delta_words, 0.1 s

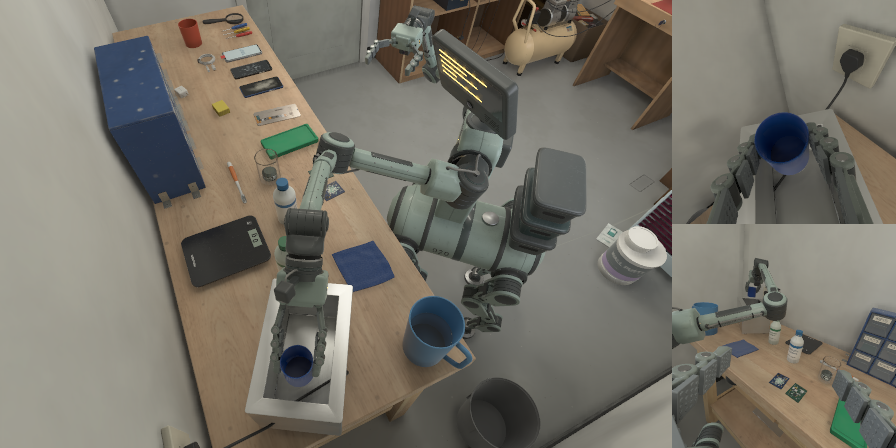R 144 658 1024, -50 18 -85, -86 5 52, 116. L -69 694 196, -7 64 -76, -100 0 9, 54. Camera 943, 0 82 58, 100 0 0

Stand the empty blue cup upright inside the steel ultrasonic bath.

R right 0 L down 3 tipaway 0 close 10
